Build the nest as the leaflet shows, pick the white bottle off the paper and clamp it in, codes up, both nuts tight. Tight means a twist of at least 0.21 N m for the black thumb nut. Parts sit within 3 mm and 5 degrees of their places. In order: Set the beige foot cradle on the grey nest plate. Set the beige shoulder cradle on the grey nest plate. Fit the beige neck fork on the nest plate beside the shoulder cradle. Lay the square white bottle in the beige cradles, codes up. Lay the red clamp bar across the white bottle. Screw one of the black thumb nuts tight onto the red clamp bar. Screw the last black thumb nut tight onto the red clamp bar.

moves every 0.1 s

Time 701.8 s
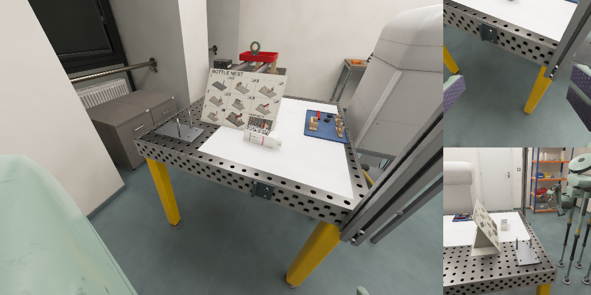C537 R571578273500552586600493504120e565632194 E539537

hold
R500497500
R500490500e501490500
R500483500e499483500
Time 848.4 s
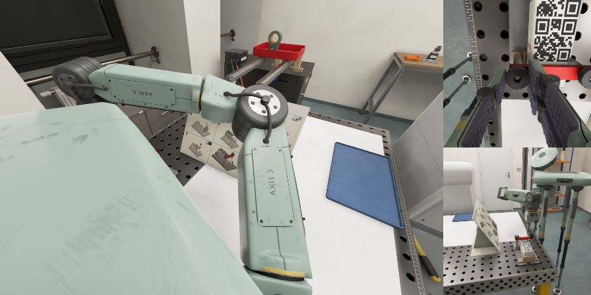C541 R432589341499600500560500580028e520542328 E552541

R502502500499556499500e500502501
R502502500499556499500e500499499
R502502500499556500500e500502501
R502502500500557500500
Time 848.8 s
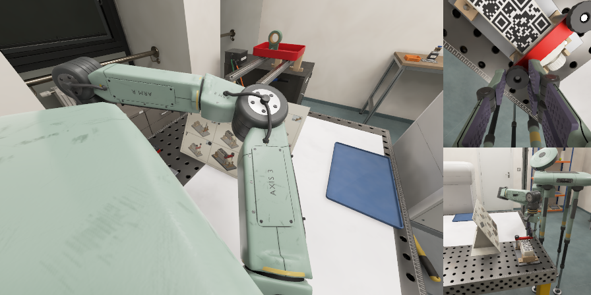C541 R432589341499600500599500512028e520542328 E552541

R502502500499557500500e501500500
R502502500499556500500e500502501
R502502499499557500500e500500500
R502501499500556499500e500502501
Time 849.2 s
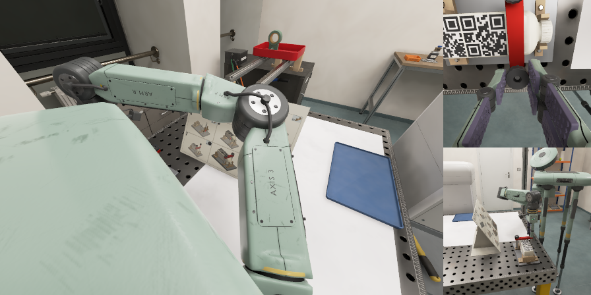C542 R432589341499600500576501435028e521541327 E552541

R502501499499555499500
R501501499499552500500
R501501499500534500500
R501501499499514499500
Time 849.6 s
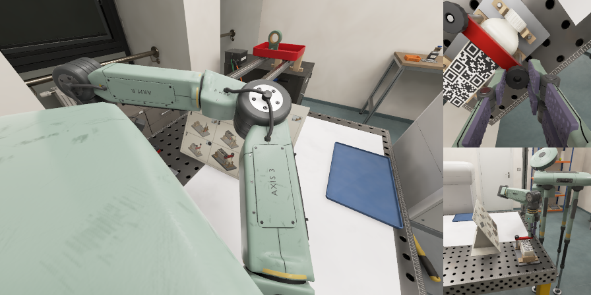C541 R432589341499600501519501402028e521539326 E552541

hold
hold
R501501499500500500510
R501501499500500500508
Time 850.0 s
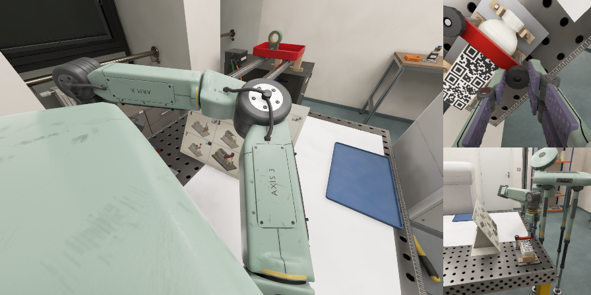C541 R432590341500600501517501401029e521539326 E552541

hold
hold
R500500500499496500500
R500500500500477500500e499510505
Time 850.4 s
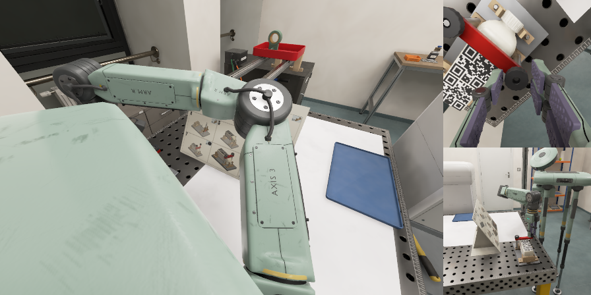C541 R432590341500600500518500402036e521539326 E552541

R500500500500456500500
R500501500500445499500
R500500500500443500500
R500500500500442500500
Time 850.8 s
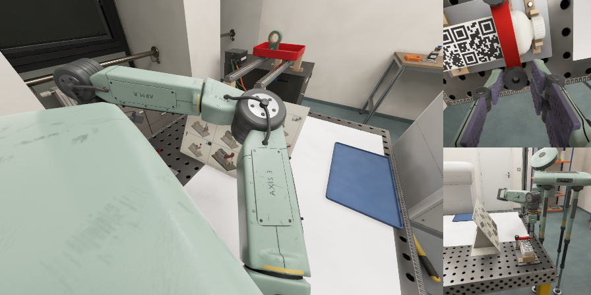C541 R432590341500600500578500438036e520545329 E552541

R500500500500442500500e497516506
R499501500501443500500
R500501500501444500500
R500500500500442500500e498506502
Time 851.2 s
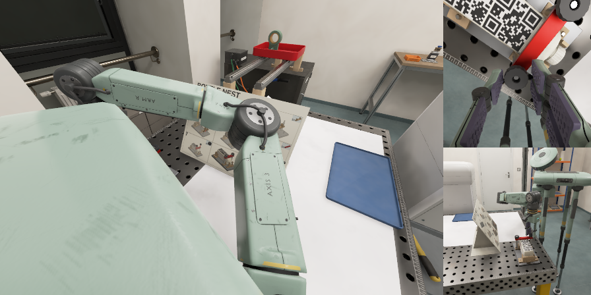C542 R432590341500600500599500517036e519551331 E552541

R500500500500443499500e499500500
R500500500500443500500
R500500500500442500500e500500500
R500500500500442500500e501497499
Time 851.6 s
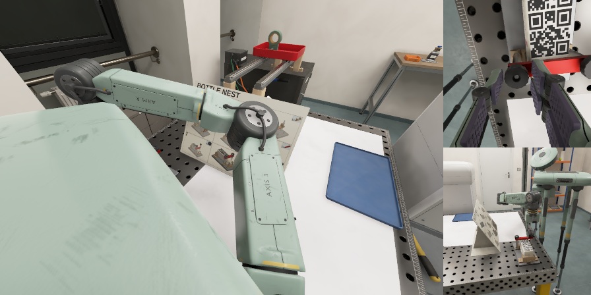C541 R432590341500600500554500584036e519552331 E552541

R500499500501444500500
R500500500500442500500e501497499
R500501500500442500500
R500500500500444500500
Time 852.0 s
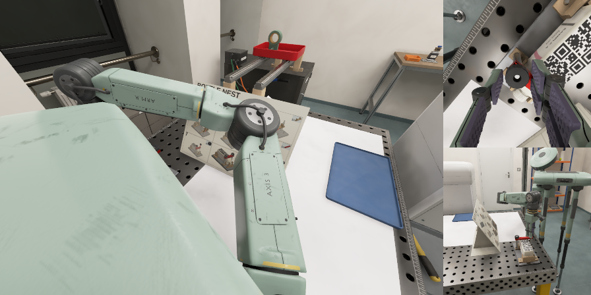C541 R432590341500600500475500597036e519551331 E552541

R500500500500443500500e500498499
R500500500500444500500
R500499500500443500500
R500500500500443500500e500497499
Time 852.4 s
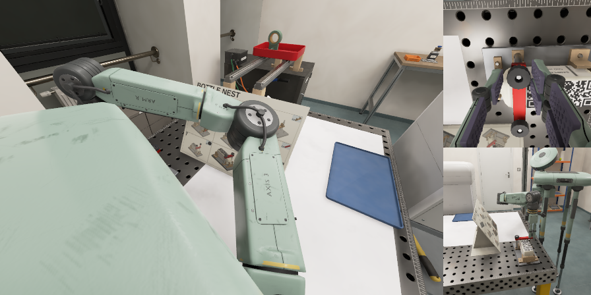C541 R432590341500600500411500546036e519552332 E552541

R500500501500442500500
R500500500501442500500e500502501
R499501500500444500500e500497499
R500500500500444500500
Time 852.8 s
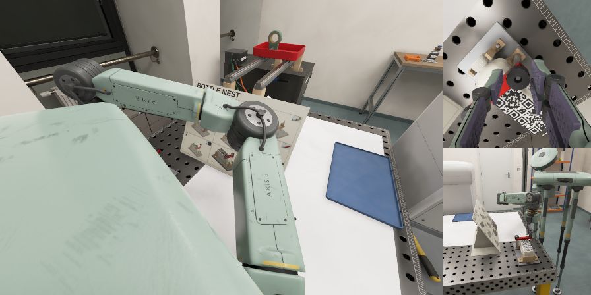C542 R432590341500600500406500465036e519551331 E552541

R500499500500444500500
R500500500500444500500
R500501500501447500500
R500500500501465500500
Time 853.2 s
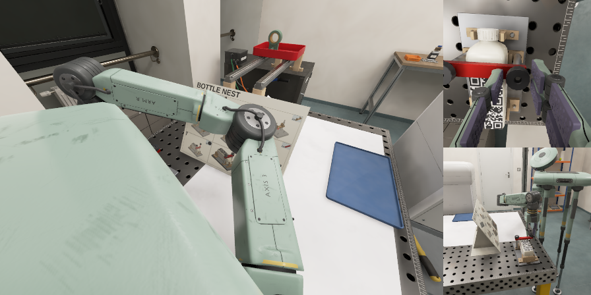C542 R432590341500600500460500408036e518555332 E552541

R500500500
hold
hold
hold
R500500500500500500486
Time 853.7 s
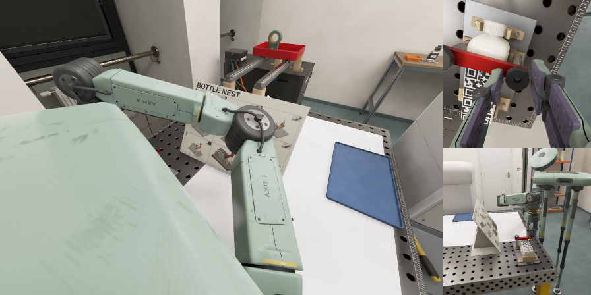C541 R432590341500600500471500404036e518555332 E552541

hold
hold
hold
hold
